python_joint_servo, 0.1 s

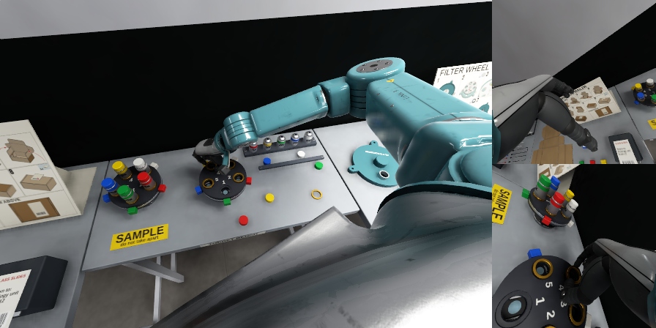R joints 78 45 -102 110 39 -47 56, 468 -127 84, 0 1 -100, 86 51 1, 18, tips 18 23 107, 17 68 108, 7 45 63. L joints 108 58 -50 97 80 -112 33, 446 351 529, 0 0 -100, -100 0 0, 96, tips 15 12 123, 21 -106 124, 4 -106 125. Torso joints 391. Base. Head -31 54. Camera 105 -38 588, 51 -31 -81, -52 -85 0
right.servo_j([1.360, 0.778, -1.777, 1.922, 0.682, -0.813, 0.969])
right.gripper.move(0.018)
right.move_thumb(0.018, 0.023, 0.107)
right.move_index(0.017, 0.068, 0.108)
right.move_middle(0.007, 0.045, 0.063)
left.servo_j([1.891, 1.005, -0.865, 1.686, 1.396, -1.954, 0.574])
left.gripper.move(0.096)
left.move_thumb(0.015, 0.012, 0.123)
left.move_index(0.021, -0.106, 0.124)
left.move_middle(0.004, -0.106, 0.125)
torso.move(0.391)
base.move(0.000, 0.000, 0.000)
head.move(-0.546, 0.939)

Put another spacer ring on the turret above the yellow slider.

right.gripper.move(0.003)
right.move_thumb(0.017, 0.031, 0.104)
right.move_index(0.019, 0.059, 0.104)
head.move(-0.543, 0.938)
